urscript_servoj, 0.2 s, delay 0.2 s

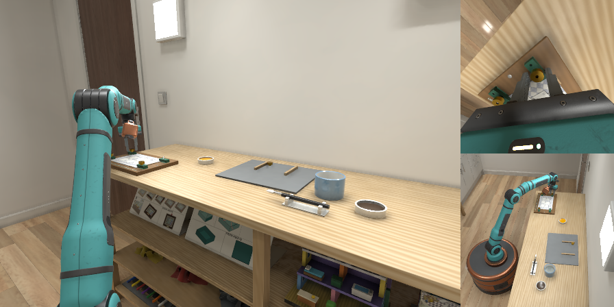R joints -65 29 68 0 83 165, 434 797 890, 0 0 -100, 98 -17 0, 33. Base. Camera 36 -621 1180, 58 78 -23, 80 -60 -2
servoj([-1.1343, 0.5026, 1.1875, -0.0060, 1.4475, 2.8815])
rq_move(179)
set_base([0.000, 0.000, 0.0000])

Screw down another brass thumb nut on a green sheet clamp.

servoj([-1.1330, 0.5046, 1.1848, -0.0024, 1.4534, 2.1749])
set_base([0.000, 0.000, 0.0004])
